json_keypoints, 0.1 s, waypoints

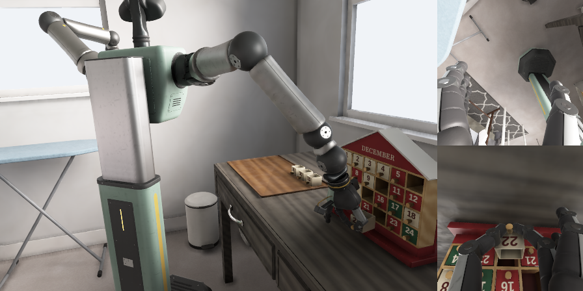R -63 -770 843, 27 -26 -93, 66 75 -2, 6, tips 0 -14 145, 23 79 145, 0 10 147, -23 78 145. L 358 430 1198, 0 0 -100, 0 -100 0, 126, tips 0 76 145, 23 -74 147, 0 -74 147, -23 -74 147. Base. Camera -940 -756 1303, 88 41 -24, 40 -91 -5
{"right": {"points": [-95.1, -737.9, 954.2, -71.2, -779.6, 843.4, -53.8, -759.8, 842.9], "thumb": [0.0, -13.9, 144.6], "index": [23.0, 78.6, 145.2], "middle": [0.0, 10.2, 146.8], "ring": [-23.0, 77.8, 144.8]}, "left": {"points": [358.3, 429.7, 1317.6, 358.2, 356.5, 1197.7, 358.2, 502.6, 1197.6], "thumb": [0.0, 75.7, 144.9], "index": [23.0, -74.0, 146.6], "middle": [0.0, -74.0, 146.6], "ring": [-23.0, -74.0, 146.6]}, "base": [0.0, 0.0, 0.000]}

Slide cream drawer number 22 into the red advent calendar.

{"right": {"points": [-90.0, -747.8, 953.4, -64.8, -787.8, 842.6, -51.6, -772.8, 842.0], "thumb": [0.0, -3.1, 139.7], "index": [23.0, 78.2, 145.3], "middle": [0.0, -6.9, 138.8], "ring": [-23.0, 77.9, 144.7]}, "left": {"points": [358.8, 430.6, 1316.8, 358.6, 357.4, 1196.9, 358.6, 503.5, 1196.7]}, "base": [-0.2, 0.2, 0.000]}
